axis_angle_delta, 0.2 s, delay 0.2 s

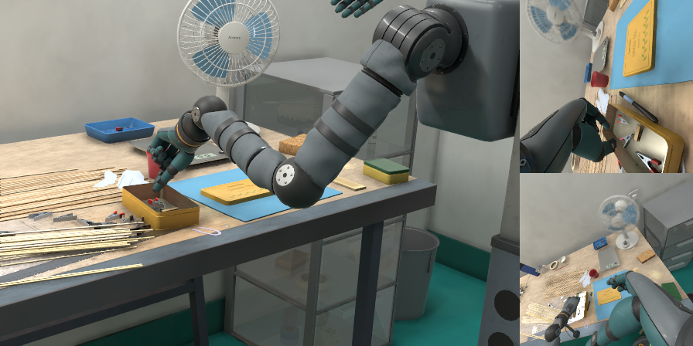R 406 -59 428, 6 84 -55, 84 -33 -42, 96, tips 15 -12 123, 21 106 124, 4 106 125, -13 107 122, -28 104 102. L 545 286 62, 37 38 -85, -77 63 -5, 10, tips 15 -29 124, 15 -65 126, 7 -45 71, -10 -41 65, -22 -39 59. Camera -729 1229 584, 69 -66 -30, -67 -74 6

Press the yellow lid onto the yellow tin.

right position: 0.0 0.0 0.0; rotation: 0.33 -0.88 -0.34 0.1
left position: -0.2 -5.0 1.9; rotation: -0.85 -0.46 0.27 16.8; gripper: 1.0; thumb: 0.0 0.0 0.0; index: 0.0 0.0 0.0; middle: 0.0 0.0 0.3; ring: 0.0 0.1 0.1; little: 0.0 0.0 0.1
